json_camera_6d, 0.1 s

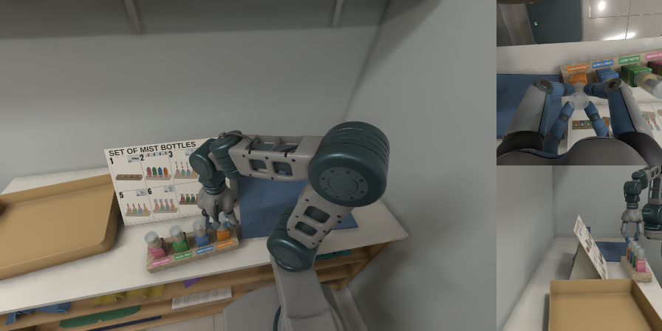R -88 172 640, 0 73 69, -79 -42 45, 29, tips 0 -24 156, 24 0 157, 0 24 156, -24 0 156. Base. Camera 715, 0 -72 -70
{"arm": {"position": [-0.088, 0.172, 0.640], "rotation": [-0.617, 0.542, -0.571, -0.787, -0.425, 0.448], "gripper": 0.029, "thumb": [0.000, -0.024, 0.156], "index": [0.024, 0.000, 0.157], "middle": [0.000, 0.024, 0.156], "ring": [-0.024, 0.000, 0.156]}, "base": [0.000, 0.000, 0.000]}

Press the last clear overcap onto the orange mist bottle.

{"arm": {"position": [-0.088, 0.172, 0.640], "rotation": [-0.617, 0.542, -0.571, -0.787, -0.423, 0.449], "gripper": 0.034, "thumb": [0.000, -0.028, 0.156], "index": [0.027, 0.000, 0.157], "middle": [0.000, 0.027, 0.157], "ring": [-0.027, 0.000, 0.156]}, "base": [0.000, 0.000, 0.000]}
